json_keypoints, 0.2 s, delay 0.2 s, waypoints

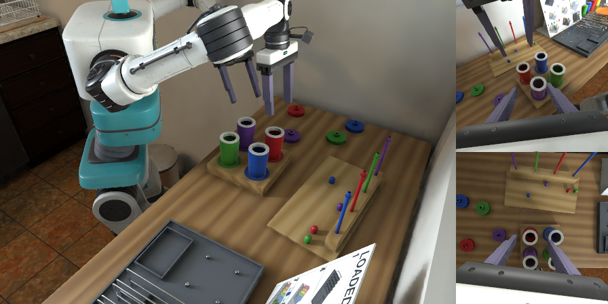R 479 -153 1075, 9 -12 -99, -77 -64 1, 82. L 409 -25 1037, 20 -68 -70, -96 -29 0, 78. Base. Camera 194 -978 1578, 13 77 -62, 99 -16 1
{"right": {"points": [468.0, -139.0, 1193.8, 518.1, -120.5, 1074.8, 439.4, -186.1, 1075.5]}, "left": {"points": [385.0, 57.0, 1121.7, 362.3, -38.6, 1037.2, 456.0, -10.7, 1037.0]}, "base": [0.0, 0.0, 0.000]}

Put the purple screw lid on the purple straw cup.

{"right": {"points": [531.8, -94.4, 1151.2, 575.6, -66.2, 1031.6, 503.0, -138.5, 1031.9]}, "left": {"points": [366.2, 63.0, 1041.8, 347.3, -51.7, 984.7, 441.5, -25.3, 984.2]}}
